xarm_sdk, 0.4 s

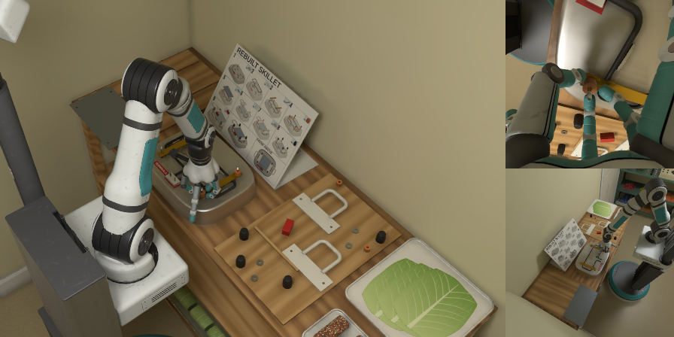R 413 182 90, 0 0 -100, 84 -54 0, 28, tips 0 -22 147, 112 -36 129, 13 18 147, -13 18 147, -113 -37 129. Base. Camera -269 -794 1556, 44 49 -75, 77 -64 4
arm.set_servo_cartesian([413.5, 181.7, 89.9, 179.9, 0.2, 57.2])
arm.set_gripper_position(151)
arm.move_thumb(0.0, -22.3, 146.8)
arm.move_index(112.0, -36.3, 129.3)
arm.move_middle(13.1, 17.5, 146.9)
arm.move_ring(-13.0, 17.6, 147.0)
arm.move_little(-113.2, -36.8, 128.9)
base.move(0.0, 0.0, 0.0)

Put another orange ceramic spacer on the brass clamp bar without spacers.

arm.set_servo_cartesian([419.7, 172.4, 131.8, 179.9, 0.2, 56.7])
arm.set_gripper_position(164)
arm.move_thumb(0.0, -23.3, 146.8)
arm.move_index(112.3, -36.3, 129.1)
arm.move_middle(13.8, 18.5, 146.9)
arm.move_ring(-14.0, 18.6, 147.0)
arm.move_little(-112.0, -36.1, 129.0)
base.move(0.0, 0.3, 0.0)
